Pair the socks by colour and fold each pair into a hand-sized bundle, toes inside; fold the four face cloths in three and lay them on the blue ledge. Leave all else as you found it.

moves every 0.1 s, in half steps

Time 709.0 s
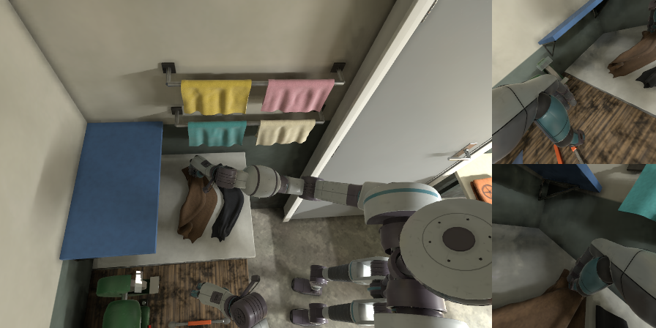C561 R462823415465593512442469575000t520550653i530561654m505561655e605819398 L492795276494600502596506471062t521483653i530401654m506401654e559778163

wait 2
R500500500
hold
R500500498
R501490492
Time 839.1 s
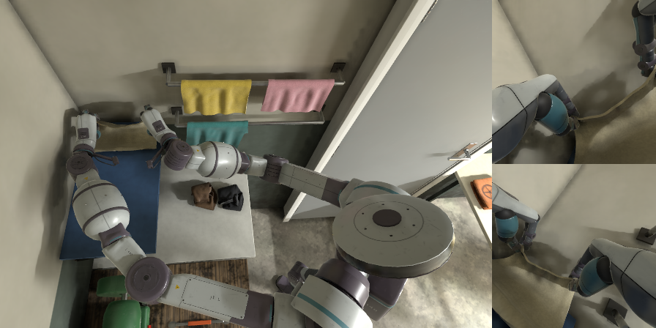C561 R420741431458564564465423554000t520547654i527565655m506562653e552781402 L373739426482564575514577437000t517456653i526437655m505439655e450724279

R500506500498500498500 L500504500498500498500i503519492
R500510500e503498504 L500510500
R500516498495500497500 L500516500496500499500
R500518498493500497500 L500520498494500499500
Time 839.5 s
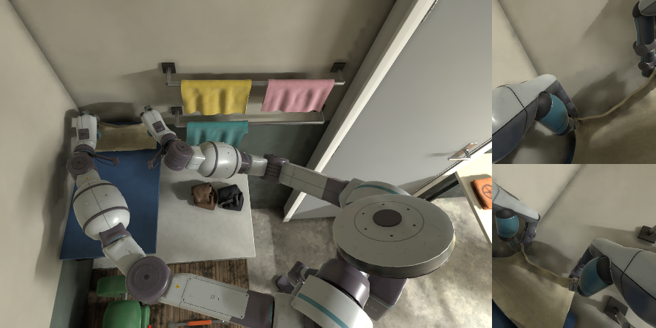C561 R420743430459566563464425555000t520547654i527565655m506562653e552781402 L373741426483566573515575436000t516456653i525437655m505439655e450724279

R499518494493500495500 L499516494489500498500
R500514488491500493500 L500514488489500498500
R502508477491500493500 L503506479489500498500
R503506469491500493500 L503508469488500498500
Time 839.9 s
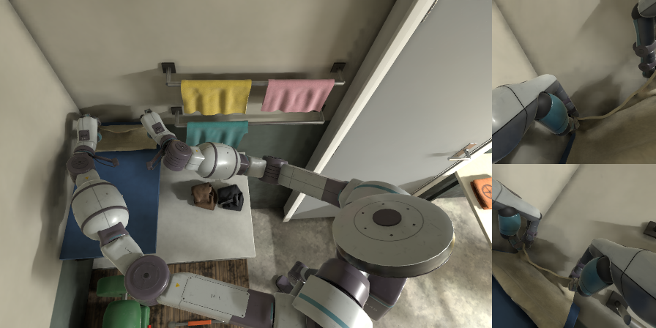C561 R420746429461571559462429559000t520547654i527565655m506562653e551781400 L373744424484570569516571432000t517456653i526437655m505439655e450720278

R503506467491500493500 L502504465489500498500
R503504469491500493500 L503506467489500496500
R501510471491500493500 L501510471489500496500
R500510474491500495500 L502510475489502498500
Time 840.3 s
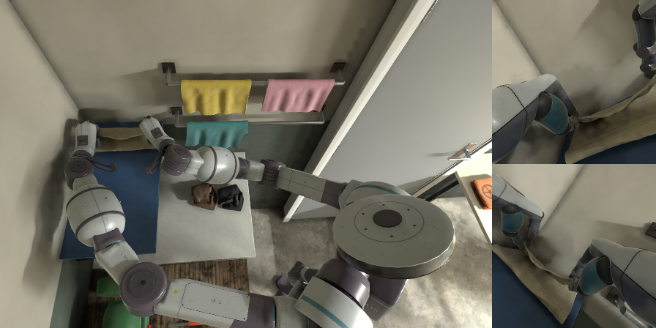C561 R421748421465576554458435564000t520547654i527565655m506562653e549782396 L373746416485576563518565426000t517456653i526437655m505439655e449714272

R502512475493500495500 L504512475489502498500
R502514473493500495500e492500491 L504512473489500498500
R502512475493500495500 L502508475492500499500
R501508480493500497500 L503510481494500499500
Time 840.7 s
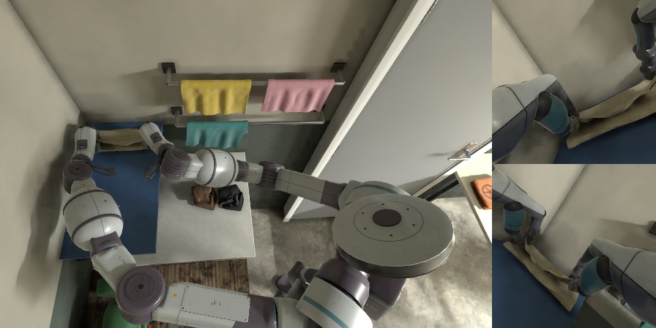C561 R421750416467580550456440567000t520547654i527565655m506562653e547782394 L374749411486580559518560422000t517456653i526437655m505439655e449709268

R500508486495500497500 L500510488494500499500
R501506492 L499506492496500499500
R501504496498500498500 L501504496
L502502498
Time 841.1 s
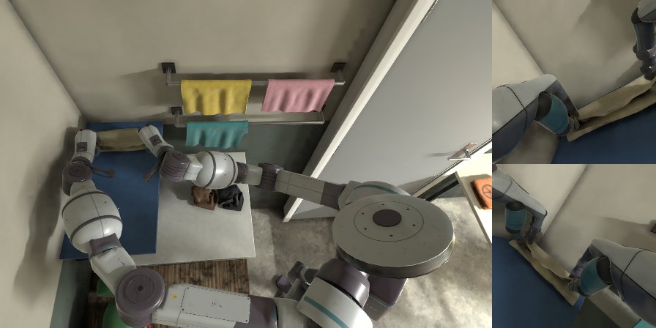C561 R422752413468582548455443568000t520547654i527565655m506562653e547783393 L374751409487582556519558420000t517456653i526437655m505439655e449708267

hold
hold
hold
hold
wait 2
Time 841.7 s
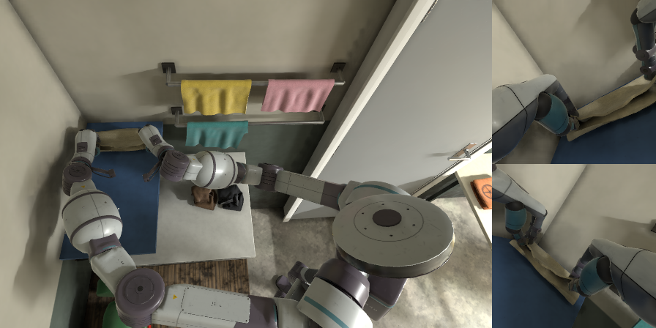C561 R422752413469582548455443569000t520547654i527565655m506562653e547783392 L374750409487582556519558420000t517456653i526437655m505439655e449708267

hold
R500500498t505528489i502479491m500496497 L500500498t507473491i503517493m502508496
R499500496t503514495i502495498m500504500 L499500496t506485495i503505497m501498498
R499500496t503496499i503508500m500513501 L501500494t504501499i502489500m501486500
R501500494t502487500i503513500m500513501 L501500494t503508500i500483500m500486500
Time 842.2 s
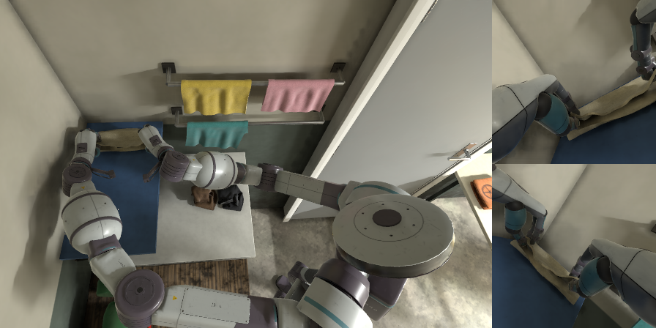C561 R422752412469582548455443569003t521547653i528570655m506571654e546783392 L374750408487582556519558420004t520455652i529431654m506430654e449708266

R501500494t502485500i502516500m500515501 L501500494t503512501i500482501m500485500
R501500494t500490500i502510499m500508501 Lt501508501i500490500
R501500496t500497500i501502499e501494506 L499500496t500503500i500498500m500496500
R501500496e502490514 L499500496
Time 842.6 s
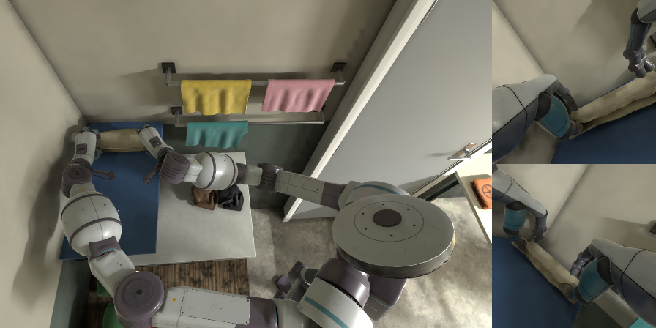C561 R422752411469582548455443569026t521535653i530582655m506581655e546782392 L374750407487582556519558420025t522464653i530418655m506419654e449708265

Rt500501500e500492512
hold
hold
hold
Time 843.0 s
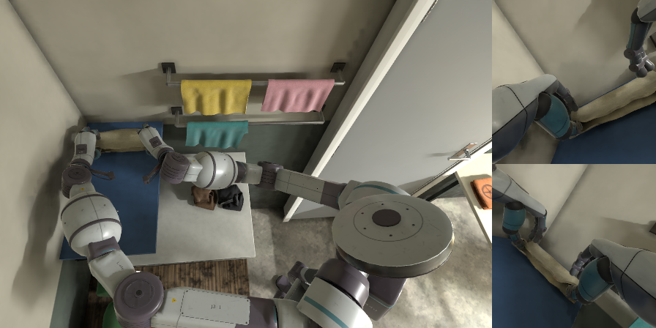C561 R422752411469582548455443569025t521535653i530581654m506581655e546782394 L374750407487582556519558420025t522465653i530419655m506419655e449707264

hold
R501500494t500497500i500503500m500503500 L503500491t500502500i500498500m500498500
R502500486t500493500i500507500m500506500 L504500485t500506500i500494500m500494500
R504498477t500490500i500509500m500509500 L502498475t500509500i500491500m500491500
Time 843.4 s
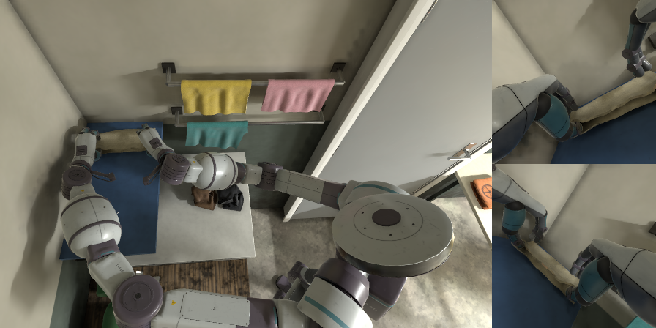C561 R422752409468582548455443569034t521531653i530585654m506586655e546782393 L375750405487582556518558420032t522468653i530415655m506415655e449707262

R507496470t500490500i500509500m500509500 L503496469t500511500i500490500m500490500
R511492466e499490506 L504492463t500510500
R512490463502500502500e501478520 L506492461502500500500t500508500
R515486467505502503500e503484518 L508488462504500501500t499506501
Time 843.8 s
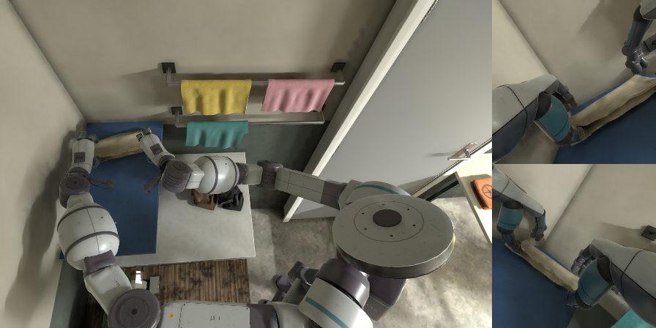C561 R424750402468581549456441568049t521523653i530593654m506593655e546780394 L376748397486581557519559421051t522478653i530407655m506407655e449706254

R517486469507500505500 L511486466508498501500
R517480469509500505500 L513480467511498502500t500499500
R517474469509500505500 L515474467512498502500t500497500
R520470472509500505500 L517468469512498502500
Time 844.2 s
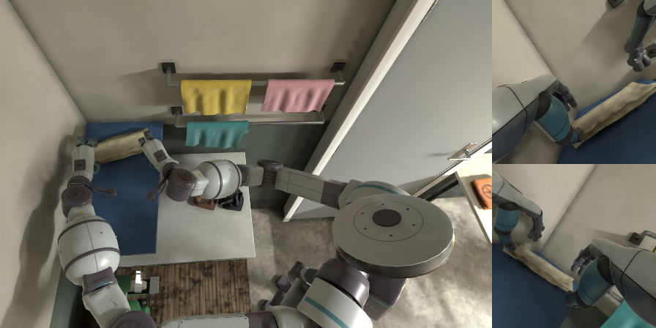C561 R428745396464576554458435564050t521523653i530593654m506593655e547780395 L379744390484576563519565426051t521479653i530407655m506407655e449707243

R522468474509500505500 L520468472511498502500t500498500
R521468480509502505500 L519468479509500503500
R518470485507500505500 L518472485508500501500
R513478492505500503500e499490508 L512478490506500501500
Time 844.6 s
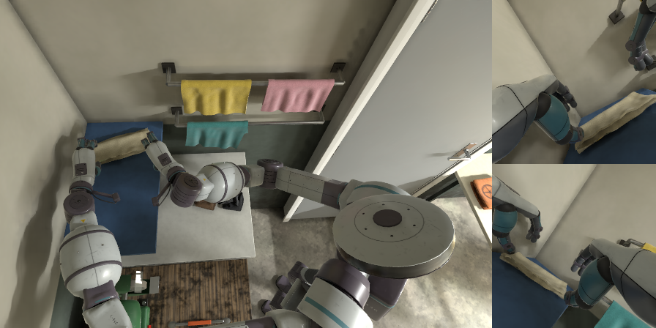C561 R432739392461572558461430560050t521523653i530593654m506593655e547780395 L382737386482572567519570431050t521477653i530407655m506407655e450709234

R507484495504500501500 L509484494504500501500
R504490497 L504490497
hold
hold
hold
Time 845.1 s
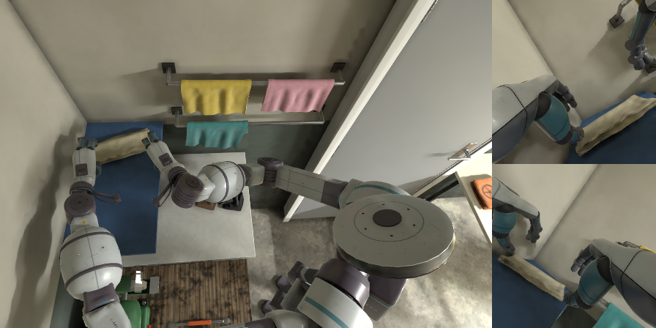C561 R433737391461571559461429559050t521523653i530593654m506593655e546778396 L383735385481571568518571431050t521477653i530407655m506407655e450709232

L497502507498500498500
L492504515496498499500
L488506524493498497500
L487510529489498496500
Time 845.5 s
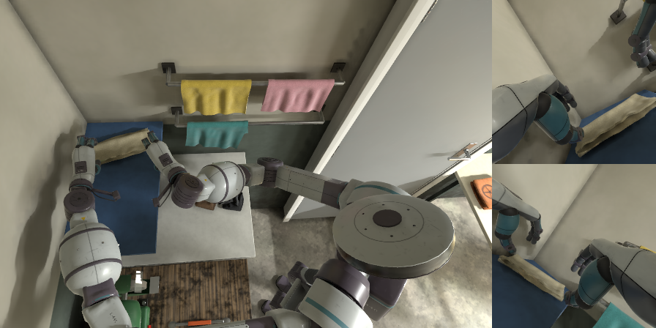C561 R433737391462571559461429559050t521523653i530593654m506593655e546778396 L382736387481572567519569430050t521477653i530407655m506407655e450706236

L485512531485498496500
L483516531483498497500
L486520527483496497500
L489522520483496495500
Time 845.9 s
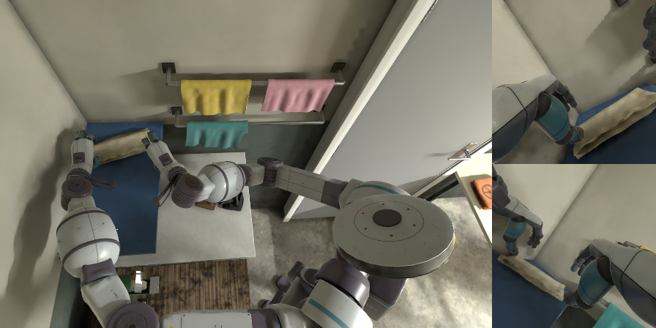C561 R433737391462571559461429559050t521523653i530593654m506593655e546778396 L378740394483580557523560423050t521477653i530407655m506407655e450698248

L494524511485498496500
L495526505489498498500
L498528500
L499526496
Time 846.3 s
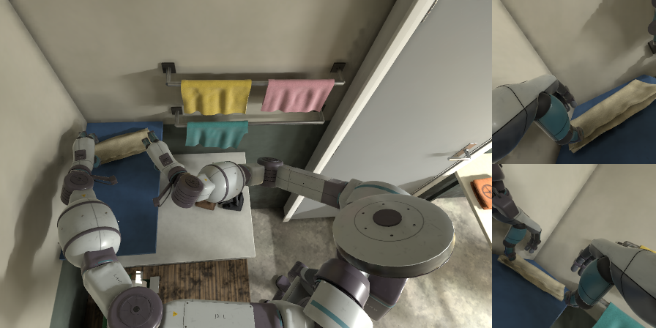C561 R433737391462571559461429559050t521523653i530593654m506593655e546778396 L377746396485585551525553419050t521477653i530407655m506407655e451694253

L501524496
L499516496
hold
L500504500
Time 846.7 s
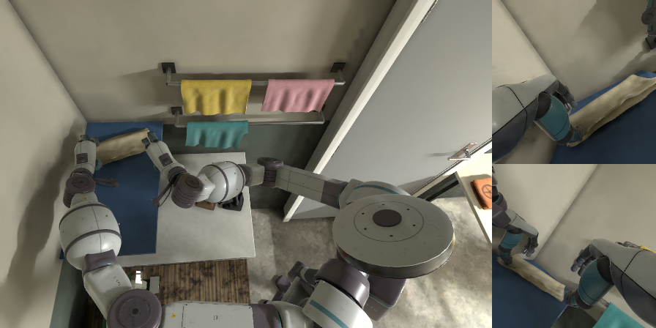C561 R433737391462571559461429559050t521523653i530593654m506593655e546778396 L377749395485585551525553419049t522476653i530407655m506407655e450696253

hold
hold
L498502502
L499502504t500502500
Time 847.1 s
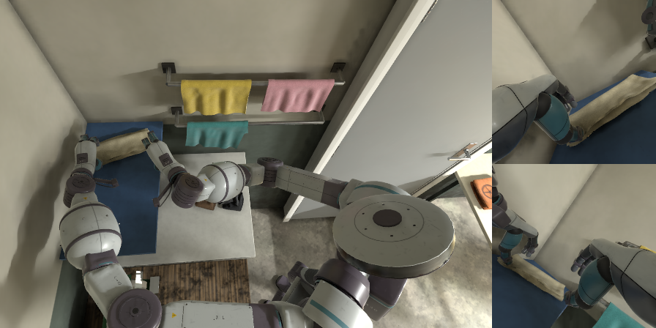C561 R433737391462571559461429559050t521523653i530593654m506593655e546778396 L377749395485585551525553419049t521476653i530407655m506407655e450696253

L497502509
L496502511
L496502513
L496502515
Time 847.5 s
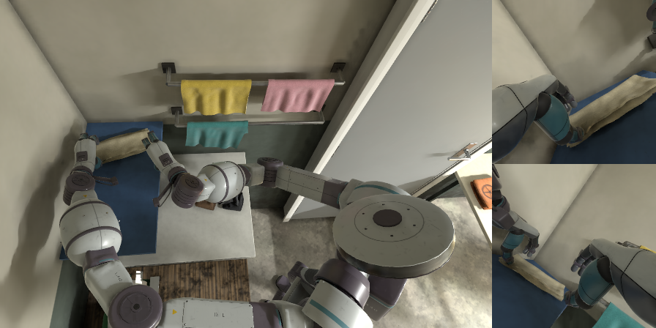C561 R433737391462571559461429559050t521523653i530593654m506593655e546778396 L377749397485585551525553419050t521477653i530407655m506407655e450696255

L497502517
L497502517
L496502513
L496502511
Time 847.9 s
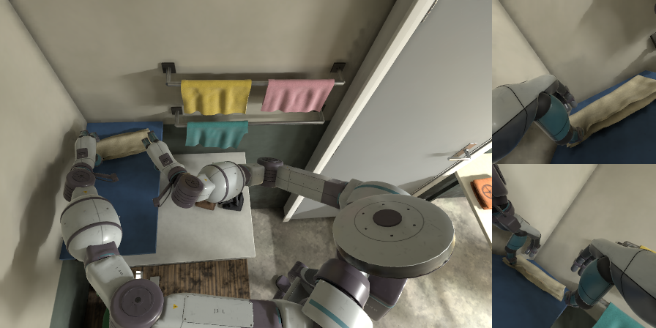C561 R433737391462571559461429559050t521523653i530593654m506593655e546778396 L376749400485585551525553419050t521477653i530407655m506407655e450697258

L495502509
L497502507
L499502504
hold
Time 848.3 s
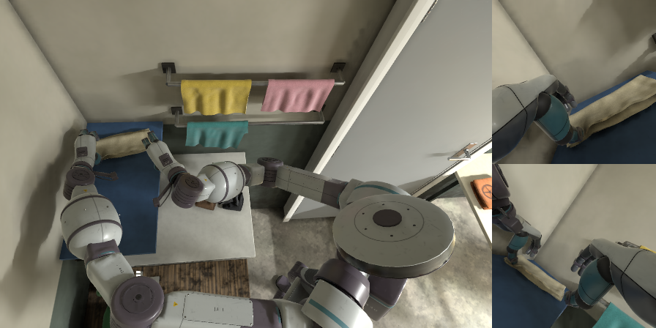C561 R433737391462571559461429559050t521523653i530593654m506593655e546778396 L376749401485585551525553419050t521477653i530407655m506407655e450697260

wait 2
L498502502
L497502507
L495502509
L494504511
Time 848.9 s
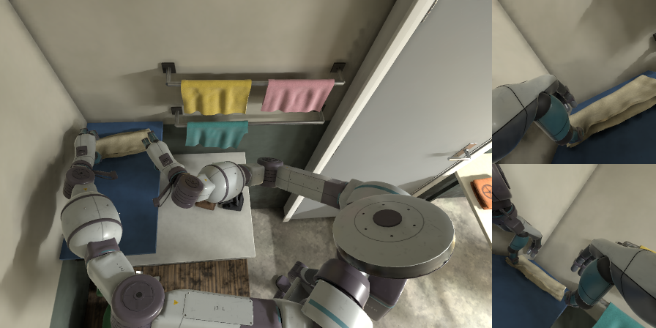C561 R433737391462571559461429559050t521523653i530593654m506593655e546778396 L375749402485585551525553419050t521477653i530407655m506407655e450697261

L492504513
L492502515
L493502517
L491502518
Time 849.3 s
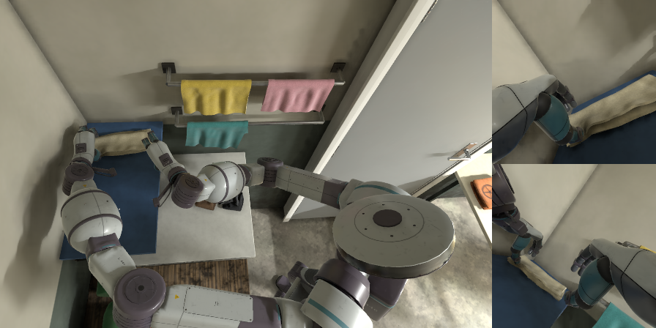C561 R433737391462571559461429559050t521523653i530593654m506593655e546778396 L374749405485585551525553419050t521477653i530407655m506407655e450698265

L490502516
L492502513
L496502511
L497502507t499501500
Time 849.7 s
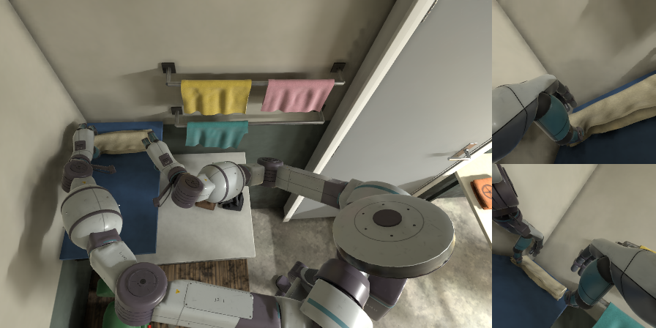C561 R433737391462571559461429559050t521523653i530593654m506593655e546778396 L373749407485585551525553419050t521477653i530407655m506407655e451700268

L497502505
hold
hold
hold
L498494500
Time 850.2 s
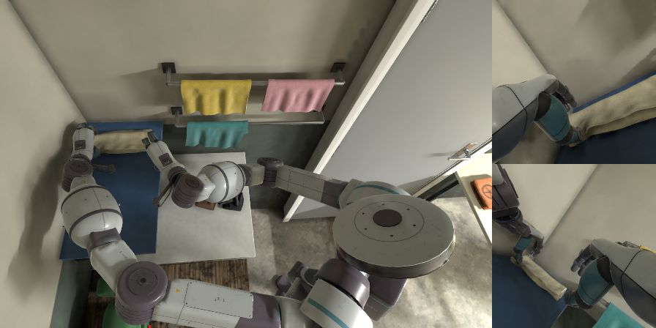C561 R433737391461571559461429559050t521523653i530593654m506593655e546778396 L372749408485585551525553419050t521477653i530407655m506407655e451700269

L498484500t500501501
L500472500
L500462500
L502452500502498502500t501499500
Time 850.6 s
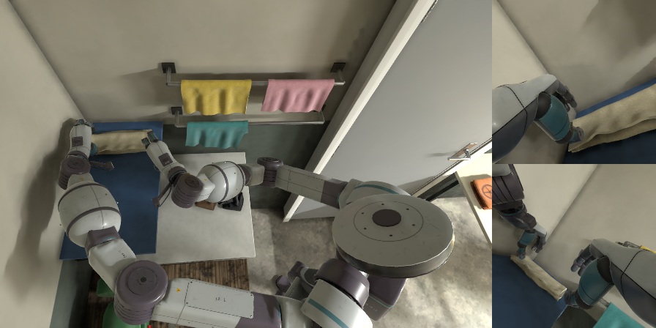C561 R433737391462571559461429559050t521523653i530593654m506593655e546778397 L372743408484584551525554419051t521478654i530407655m506407655e451697269

L504450499507498503500
L510450500513496506500t500499499
L514450500519496507500
L523452502521496507500
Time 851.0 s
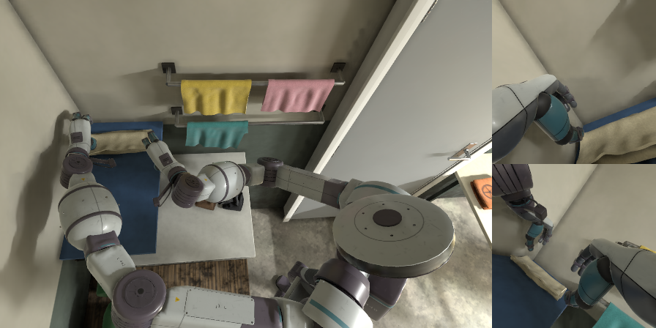C561 R433737391461571559461429559050t521523653i530593654m506593655e546778396 L375732408479578559525563426050t521477653i530407655m506407655e451694263

L527454504521494507500
L532460509519496505500
L530468509515496506500
L524476508513498504500
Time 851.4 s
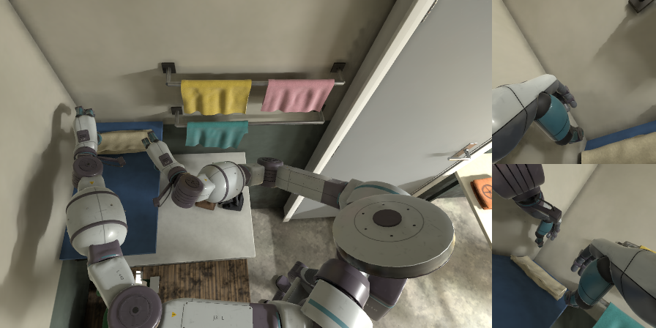C561 R433737391461571559461429559050t521523653i530593654m506593655e546778396 L381723410474569567524572435050t521477653i530407655m506407655e450697256

L517484505509498503500
L508494501504500501500
L502496500
hold
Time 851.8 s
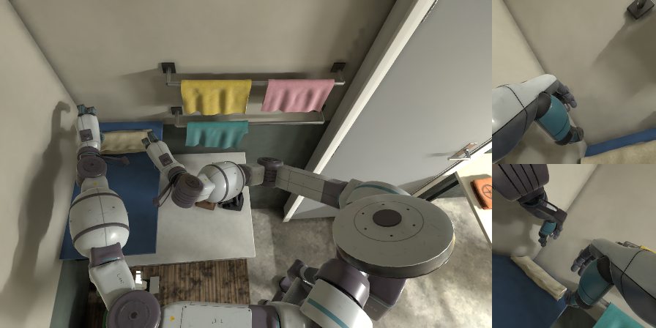C561 R433737391462571559461429559050t521523653i530593654m506593655e546778396 L382722410473567569524574437050t521477653i530407655m506407655e450699254

hold
B499500500
B491498497
B476494492
R508496497500500502500 B461490488
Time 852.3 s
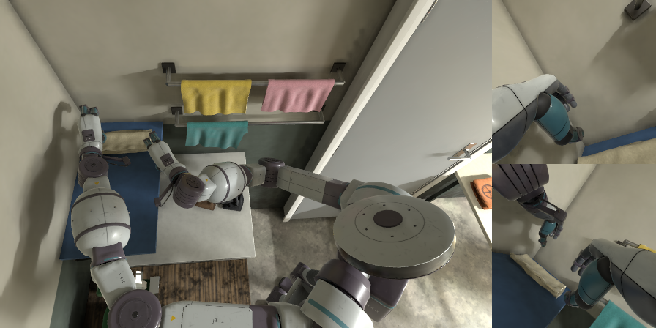C561 R436738392463571559461430560050t521523653i530593654m506593655e551778395 L385724411475567569524574437050t521477653i530407655m506407655e453700254

R517488495 B452488485
B451488485
B458489487
B473493492
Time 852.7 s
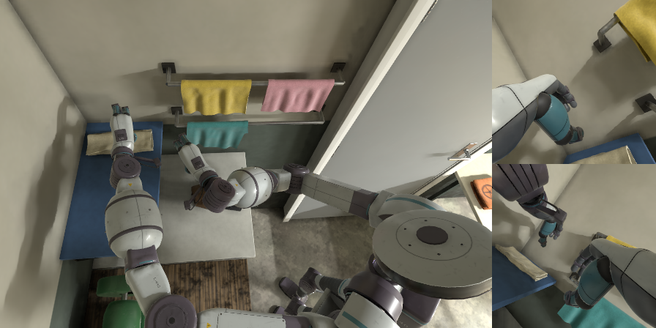C561 R463735389464570561465429561050t521523653i530593654m506593655e574778389 L413719411476567571520575436050t521477653i530407655m506407655e470700252

hold
hold
hold
hold
